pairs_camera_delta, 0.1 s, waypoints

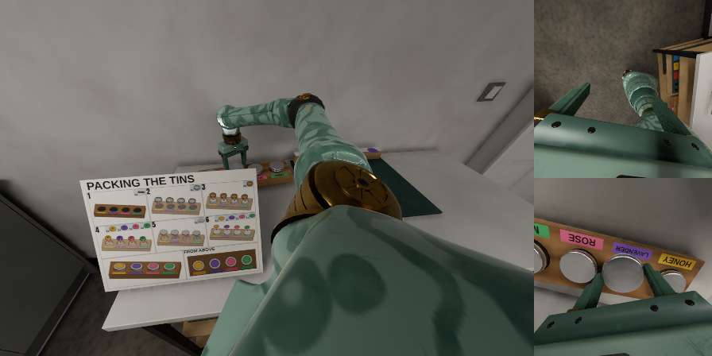R -132 -47 754, -1 77 63, -77 40 -50, 70. L -392 332 -80, 0 78 63, 34 -59 73, 110. Base. Head -70 39. Camera 536, 0 -78 -63

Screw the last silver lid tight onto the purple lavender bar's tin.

R: position x=-16 y=-3 z=+23 rotation rx=+0.1 ry=+0.1 rz=+0.0 grip=-10 | L: position x=-1 y=-1 z=+0 | base forward=+0 left=+0 turn_left=+0.0 | head pan=+0.1 tilt=+0.0
